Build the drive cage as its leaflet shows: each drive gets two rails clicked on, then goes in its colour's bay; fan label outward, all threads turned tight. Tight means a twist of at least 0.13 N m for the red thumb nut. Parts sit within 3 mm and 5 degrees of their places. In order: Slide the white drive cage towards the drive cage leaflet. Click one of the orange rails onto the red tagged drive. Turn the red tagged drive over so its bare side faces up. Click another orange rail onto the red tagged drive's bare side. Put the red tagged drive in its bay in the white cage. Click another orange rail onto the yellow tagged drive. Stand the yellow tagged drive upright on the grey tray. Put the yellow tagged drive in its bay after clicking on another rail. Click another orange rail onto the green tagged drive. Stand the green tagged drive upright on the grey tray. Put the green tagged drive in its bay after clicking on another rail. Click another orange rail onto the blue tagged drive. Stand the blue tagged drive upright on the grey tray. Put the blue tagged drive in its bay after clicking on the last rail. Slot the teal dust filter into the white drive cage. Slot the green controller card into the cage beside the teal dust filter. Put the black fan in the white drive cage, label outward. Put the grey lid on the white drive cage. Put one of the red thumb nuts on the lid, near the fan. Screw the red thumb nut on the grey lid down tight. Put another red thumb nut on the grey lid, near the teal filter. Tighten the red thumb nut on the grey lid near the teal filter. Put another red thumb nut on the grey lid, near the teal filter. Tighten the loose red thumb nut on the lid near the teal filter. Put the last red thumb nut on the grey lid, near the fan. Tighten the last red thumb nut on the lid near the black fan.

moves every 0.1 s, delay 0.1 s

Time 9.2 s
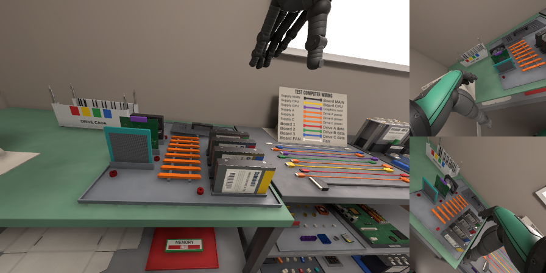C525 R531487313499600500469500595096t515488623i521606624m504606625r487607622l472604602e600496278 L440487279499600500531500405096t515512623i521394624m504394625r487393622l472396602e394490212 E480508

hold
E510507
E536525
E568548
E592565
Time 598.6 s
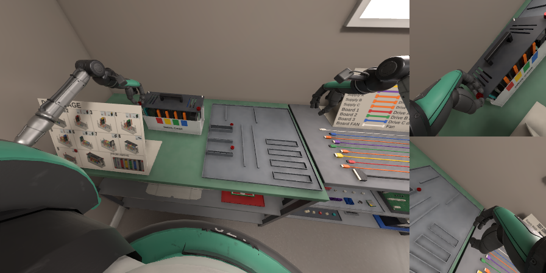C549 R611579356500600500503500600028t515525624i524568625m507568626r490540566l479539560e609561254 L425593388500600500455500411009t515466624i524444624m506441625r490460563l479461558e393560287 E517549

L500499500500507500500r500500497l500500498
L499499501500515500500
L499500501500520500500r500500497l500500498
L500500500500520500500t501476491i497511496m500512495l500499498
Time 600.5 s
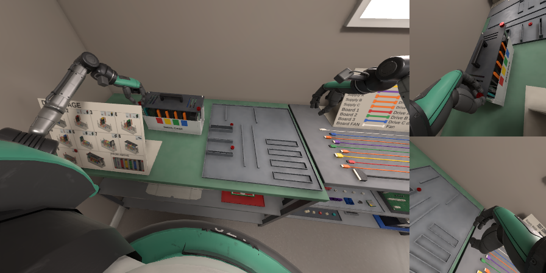C549 R611579356500600500503500600028t515525624i524568625m507568625r490540566l479539560e609561254 L425593388500600500418500443008t519466624i523443625m506443625r490457556l478458551e399559296 E517549

L500500500500501500500
Lt492472487i498512495
hold
hold
L500500500500507501500
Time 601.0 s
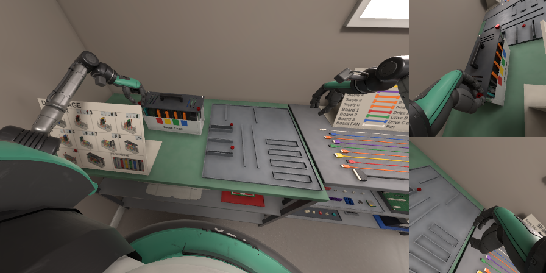C549 R611579356500600500503500600028t515525624i524568625m507568625r490540566l479539560e609561254 L425593388500600500414500448007t519465624i524444625m506443625r490457556l478458551e400559297 E517549

L500500500500513501500t491472487i497510496
L500500501500510500500
hold
Lt489472487m499514493
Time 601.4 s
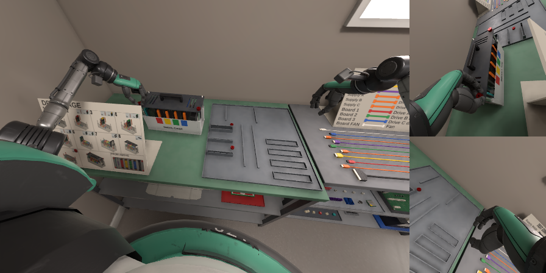C549 R611579356500600500503500600028t515525624i524568625m507568625r490540566l479539560e609561254 L425593388500600501409500459007t519465624i523444625m506442625r490457556l478458551e402558299 E517549

hold
hold
L500500502499509500500
L499500502499516500500
L500500502500512500500t488472486
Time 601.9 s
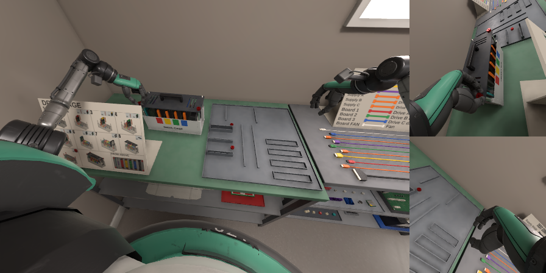C549 R611579356500600500503500600028t515525624i524568625m507568625r490540566l479539560e609561254 L425593388500600501408500461007t519465624i523444625m506442625r490457556l478458551e403557301 E517549

hold
hold
hold
hold
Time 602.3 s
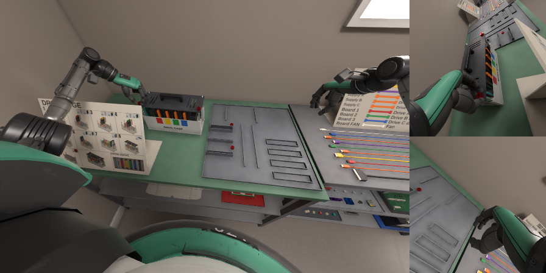C549 R611579356500600500503500600028t515525624i524568625m507568625r490540566l479539560e609561254 L425593388500600500404500474008t514466624i523443625m506443625r490457556l478458551e405556304 E517549

hold
Lt507492498i499506498m499505497
L496499499500501501500t508516507i501497501m500496501
Lt508517507i501495501m500496501
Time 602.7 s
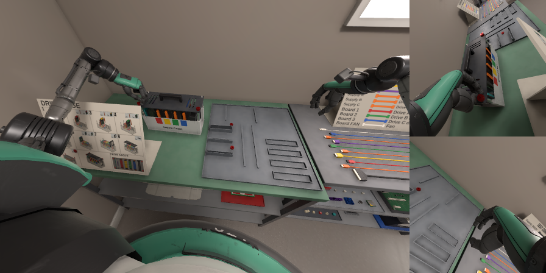C549 R611579356500600500503500600028t515525624i524568625m507568625r490540566l479539560e609561254 L426593388500600500403500474000t502449616i523447624m507446623r490457556l478458551e405556303 E517549

L497501500500499500500t508517507i500495501m500497501
Lt508515505i500497500m500497500
Lt508515505i500497500m500497500
Lt508522505i500492500m500492500r500500503l500501501
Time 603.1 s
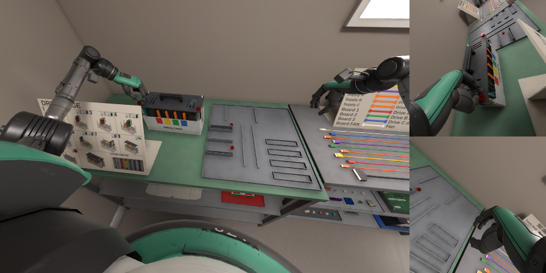C549 R611579356500600500503500600028t515525624i524568625m507568626r490540566l479539560e609561254 L426592389500600501403501475000t506456619i524441625m507441625r490457556l478458551e406555304 E517549

Lt510524505r500501504l501502505
Lt512526505r500502507l500501504
Lt511514502l500501503
Lt501498500r500500503l500500502
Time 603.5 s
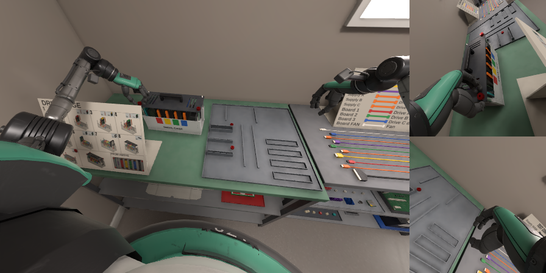C549 R611579356500600500503500600028t515525624i524568625m507568625r490540566l479539560e609561254 L426593389500600501403500475030t515478624i524433625m507433625r490459560l478460555e406556304 E517549

L500500500t497492500r500500502
Lr500500502l501500502
Lt498495500
L499500499500487500500i500499501r500500502l500500502
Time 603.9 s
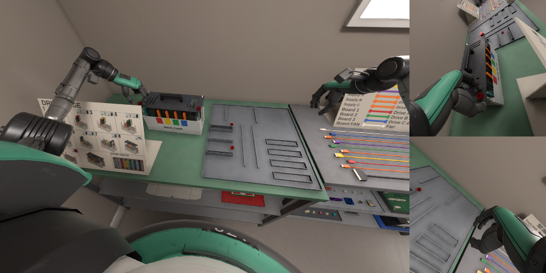C549 R611579356500600500503500600028t515525624i524568625m507568625r490540566l479539560e609561254 L425593389500600500403500474028t516476625i523433625m507433625r490459564l478460557e405556304 E517549

L499499499500465500500
L500498498501451500500l500500501
L502499498501447500500
L503500500502458499500
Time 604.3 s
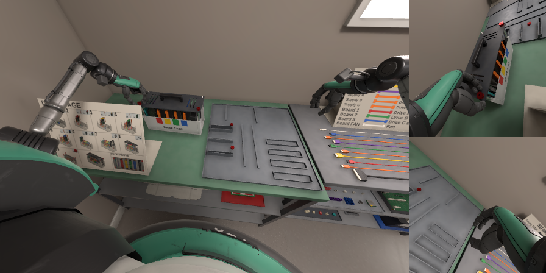C549 R611579356500600500503500600028t515525624i524568625m507568625r490540566l479539560e609561254 L425593388499600499418499443026t515474625i524433626m507433625r490459566l478460559e397559293 E517549

L502500501502479499500i500501500r500501500l501501501
hold
hold
hold
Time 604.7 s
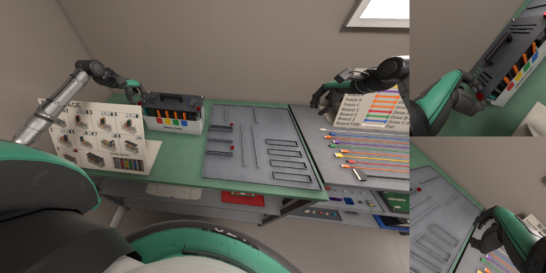C549 R611579356500600500503500600028t515525624i524568625m507568626r490540566l479539560e609561254 L425593388500600501454501411026t515474625i523433626m507433625r490460566l479461560e393559287 E517549

hold
hold
L500499499499499500500t500494500i500507500m500505501
Lm500505501
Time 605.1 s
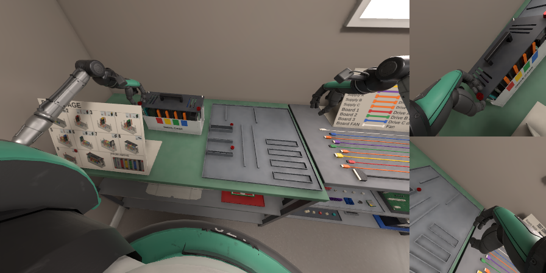C549 R611579356500600500503500600028t515525624i524568625m507568625r490540566l479539560e609561254 L425593388500600501454501411026t515474625i523434626m507433625r490460566l479461560e393559287 E517549

L499499500i500507499m500505500
Lt500495500i500507499m500507499
Lt500495500i500506500
Lt499500500i500501500m500503500
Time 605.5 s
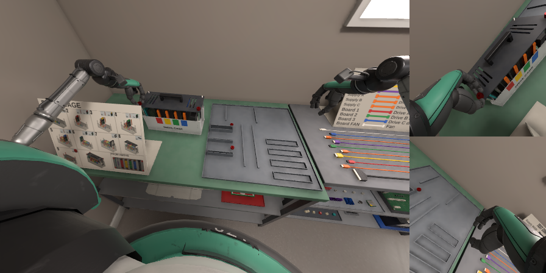C549 R611579356500600500503500600028t515525624i524568625m507568625r490540566l479539560e609561254 L425593388500600500455500411014t515468625i524441626m507439626r490460566l479461560e393559287 E517549

Lt501487495i498506497m499506497r500500499l500499499
Lt502474489i497512494m499511494r500500497l500500497
Lt504465483i497517492m498516491l501500497
Lt504467484r500500497l501500497
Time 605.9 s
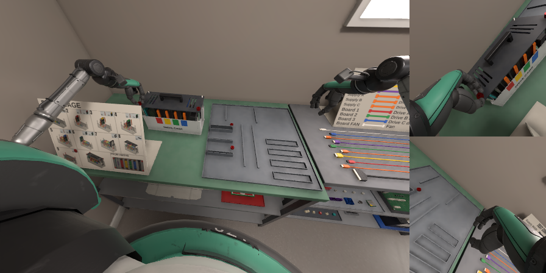C549 R611579356500600500503500600028t515525624i524568625m507568625r490540566l479539560e609561254 L425593388500600500455500411010t515466624i523443625m506441625r490460565l479461559e393559287 E517549

Lm499516492r500500497l501499497
hold
Lt502470486i495514494m502516492r500500497l500500498
L500499501500502500500r500499497l500500498
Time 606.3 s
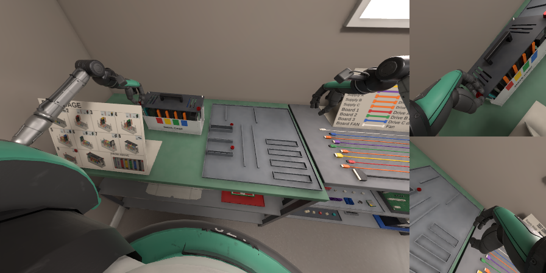C549 R611579356500600500503500600028t515525624i524568625m507568625r490540566l479539560e609561254 L425593388500600500455500411005t517463623i525445624m504442625r490460561l479460555e393559287 E517549

L500499501500512500500
L499499501500522500500
L499499501499526500500t500471487i497512495m497516492r500499498l500499498
L499499500499525500500t499468485i497514494m497516492
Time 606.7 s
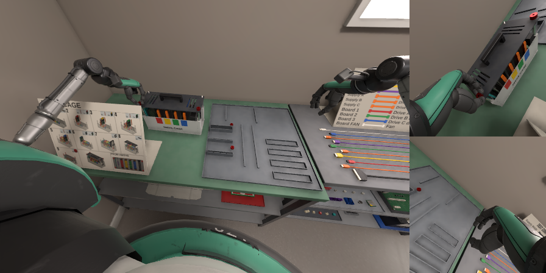C549 R611579356500600500503500600028t515525624i524568625m507568625r490540566l479539560e609561254 L425593388500600500440500420007t519465624i524445625m508441625r490459559l479460553e394559289 E517549

L500499500500516500500i497516493r500499498
L500500500500506500500t498468485r500499499l500499499
hold
hold
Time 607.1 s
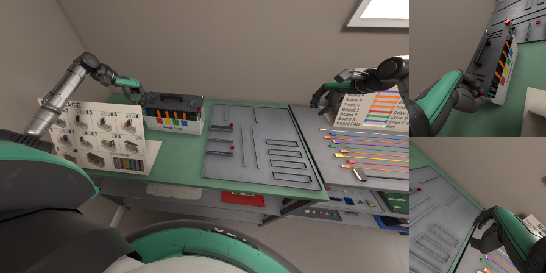C549 R611579356500600500503500600028t515525624i524568625m507568625r490540566l479539560e609561254 L425593388500600500423499436006t520464624i526444625m506442625r490459557l478459551e397559293 E517549

Lt496469485i494515493r499499499
hold
hold
L501499500500508500500
L501500500500516500500
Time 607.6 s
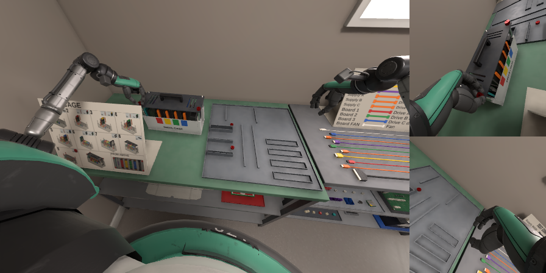C549 R611579356500600500503500600028t515525624i524568625m507568625r490540566l479539560e609561254 L425593388500600499423499437006t520464624i525444625m506442625r490457556l478458551e397559294 E517549

L501500500500519500500
L501500499500517500500t494469485
L501500499500511500500
L500499500
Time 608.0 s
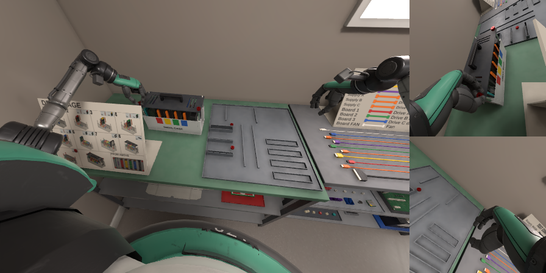C549 R611579356500600500503500600028t515525624i524568625m507568625r490540566l479539560e609561254 L425593388500600500410500457005t521464624i525446624m506442625r490457556l478458551e402558299 E517549

Lt492470484i496513494
hold
hold
Lt491470485i497513494
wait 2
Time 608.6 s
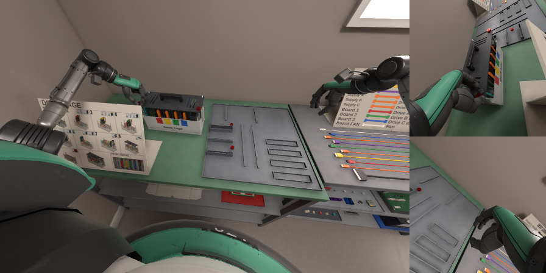C549 R611579356500600500503500600028t515525624i524568625m507568625r490540566l479539560e609561254 L425593388500600500408500461005t520464623i523446624m506442625r490457556l478458551e402557300 E517549

L499500502500508500500
L499500502500515500500t490470485
L499500503500518500500
L500500504499518500500
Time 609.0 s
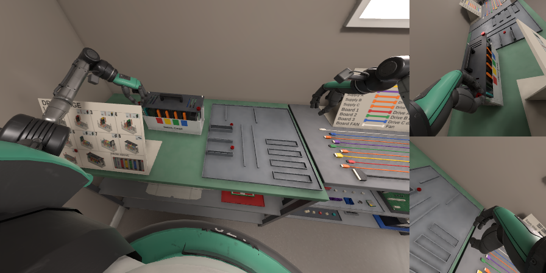C548 R611579356500600500503500600028t515525624i524568625m507568625r490540566l479539560e609561254 L425593388500600500403500474005t520464623i524446624m506442625r490457556l478458551e404556303 E517549

L500500503500511500500
L500500503t488470485i497513494
hold
L499500503500501501500
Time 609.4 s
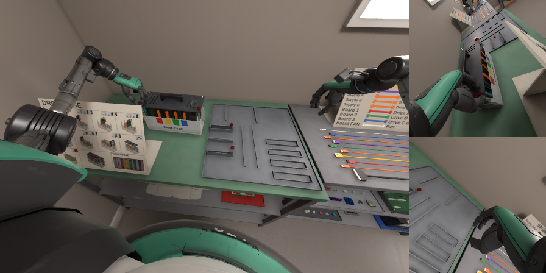C548 R611579356500600500503500600028t515525624i524568625m507568625r490540566l479539560e609561254 L426593388500600499401500487005t521464623i524446624m506442625r490457556l478458551e409553308 E517549

L500500503
hold
hold
L500501501500500500500i497512495
hold
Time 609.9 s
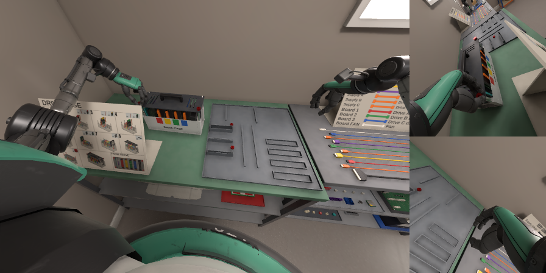C548 R611579356500600500503500600028t515525624i524568625m507568625r490540566l479539560e609561254 L425593388500600499401500487005t521464623i524446624m506442625r490457556l478458551e409553308 E517549

hold
hold
L500500501500500500500
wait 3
L500500500500500500500
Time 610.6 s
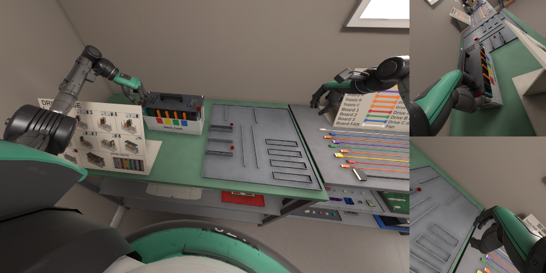C549 R611579356500600500503500600028t515525624i524568625m507568625r490540566l479539560e609561254 L425593388500600499401500487005t521464623i524446624m506442625r490457556l478458551e409553307 E517549

hold
Li497510496
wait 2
L500500502500502500500t492483493i499506497m500508496
L500500503t499499500i500501500m500501500
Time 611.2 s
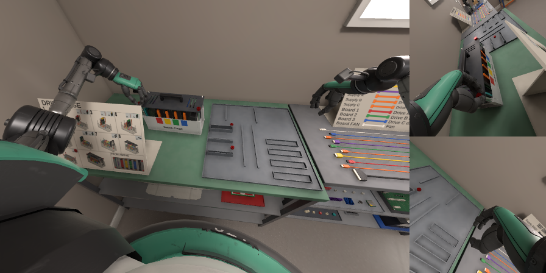C549 R611579356500600500503500600028t515525624i524568625m507568625r490540566l479539560e609561254 L425593388500600499401500486005t520463623i524446625m506442625r490457556l478458551e408553307 E517549

L500500503t500501500i500500499m500499500
Lt499502500i500499500m500498500
Lt497502500i500499500m500497500
Lt497502500i500498500m500497500
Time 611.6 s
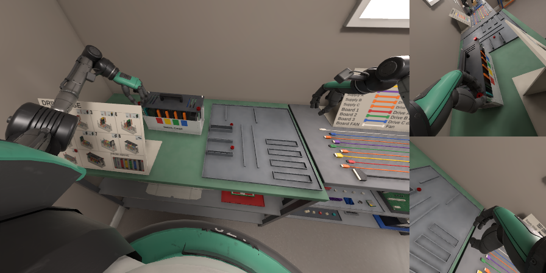C549 R611579356500600500503500600028t515525624i524568625m507568625r490540566l479539560e609561254 L425593389500600499401500488009t523466624i525443625m506441625r490457556l478458551e409553308 E517549

Lt495508500i500491500m500492500r500502502l500501501
L500499501t493508500i499489500m500494500r500502506l501502506
L500491500t494507500i498490500r500500505l500501504
L502482499t497501500i499497500r500500503l500501503
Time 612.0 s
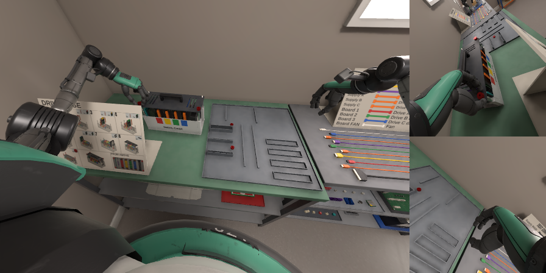C549 R611579356500600500503500600028t515525624i524568625m507568625r490540566l479539560e609561254 L425592389500600499401500488023t519472624i525436625m506434625r490459558l478460552e410552308 E517549

L509475498r500500502l500500502
L518472497r500500502
L533474495500499500500r500500502
L546479494500498500500r500500502l501500502
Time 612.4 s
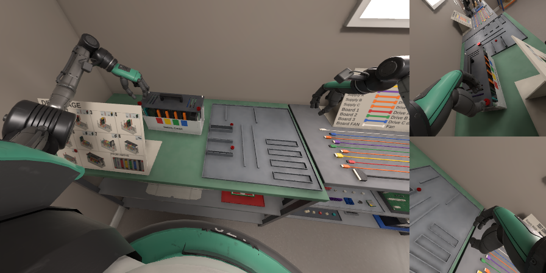C549 R611579356500600500503500600028t515525624i524568625m507568625r490540566l479539560e609561254 L429583388500600499401500488026t516474624i524433625m506433625r490459562l478460556e409551308 E517549

L552487493500496500500r500500502
L554494492500494499500r500500502
L555498492500492499500l500500501
L554499492500491499500r500501501
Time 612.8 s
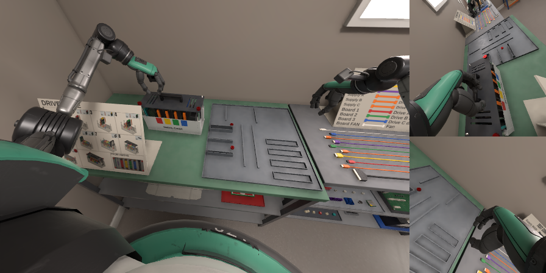C549 R611579356500600500503500600028t515525624i524568625m507568625r490540566l479539560e609561254 L451576385499600500402499482026t516473624i524433625m506433625r490459565l479460558e411556307 E517549

L554500492500491499500
L555501491500492500500r500501501l501500501
L555500491500492500500
L555501492500491499500
